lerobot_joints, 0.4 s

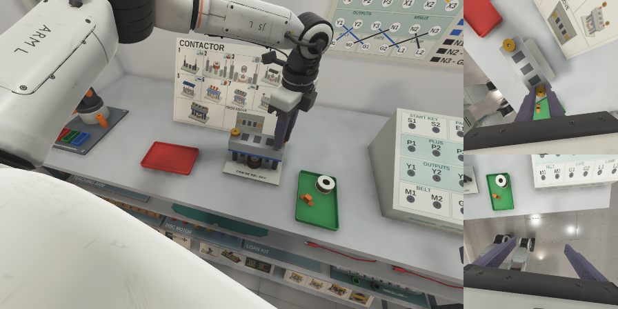R joints 121 64 -100 123 -69 98 -121, 350 -267 254, 0 0 -100, 0 -100 0, 128. L joints 108 18 -117 74 -67 75 128, 544 109 143, 0 0 -100, 98 -20 0, 27. Torso joints 346. Base. Head 29 49. Camera 138 38 532, 57 32 -76, 49 -87 0
{"right_j1.pos": 120.8, "right_j2.pos": 64.4, "right_j3.pos": -99.9, "right_j4.pos": 123.4, "right_j5.pos": -69.1, "right_j6.pos": 97.7, "right_j7.pos": -120.7, "right_grip.pos": 100, "left_j1.pos": 107.6, "left_j2.pos": 17.6, "left_j3.pos": -117.5, "left_j4.pos": 74.0, "left_j5.pos": -67.0, "left_j6.pos": 74.6, "left_j7.pos": 127.6, "left_grip.pos": 21, "t1.pos": 346.4, "forward.pos": 0.0, "left.pos": 0.0, "turn_left.pos": 0.0, "pan.pos": 29.4, "tilt.pos": 49.2}

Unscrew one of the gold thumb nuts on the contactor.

{"right_j1.pos": 120.8, "right_j2.pos": 64.3, "right_j3.pos": -99.9, "right_j4.pos": 123.4, "right_j5.pos": -69.1, "right_j6.pos": 97.7, "right_j7.pos": -120.7, "right_grip.pos": 100, "left_j1.pos": 109.4, "left_j2.pos": 16.7, "left_j3.pos": -120.5, "left_j4.pos": 74.2, "left_j5.pos": -64.5, "left_j6.pos": 72.8, "left_j7.pos": 160.7, "left_grip.pos": 32, "t1.pos": 346.4, "forward.pos": -0.2, "left.pos": 0.0, "turn_left.pos": 0.0, "pan.pos": 29.3, "tilt.pos": 49.2}
